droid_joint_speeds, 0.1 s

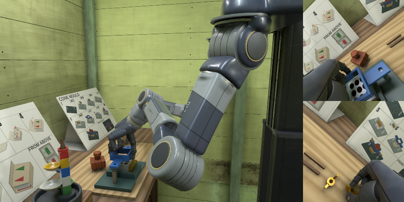R joints 8 15 2 85 9 -64 -15, 539 -240 30, 0 0 -100, 100 8 0, 4, tips 15 32 124, 16 58 126, 7 44 72, -10 40 64, -21 39 58. L joints 37 36 -91 108 5 -86 62, 437 53 93, -1 0 -100, -100 0 1, 44, tips 16 -7 124, 14 -87 125, 6 -45 63, -10 -43 56, -22 -42 51. Torso joints 659. Base. Camera 166 764 427, 21 -96 -18, -98 -22 -1

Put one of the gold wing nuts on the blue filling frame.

[-0.02, 0.04, -0.06, 0.36, 0.16, -0.44, -0.21, 1.00, 0.000, -0.041, 0.006, 0.000, 0.039, 0.009, 0.000, 0.000, -0.009, 0.000, 0.000, -0.013, 0.004, 0.000, -0.023, -0.07, 0.05, 0.11, 0.08, 0.06, -0.12, -0.03, 0.51, -0.001, 0.015, -0.001, -0.001, -0.018, -0.001, 0.000, 0.000, 0.000, 0.000, 0.000, 0.000, 0.000, 0.000, 0.000, 0.001, 0.000, 0.000, 0.00]
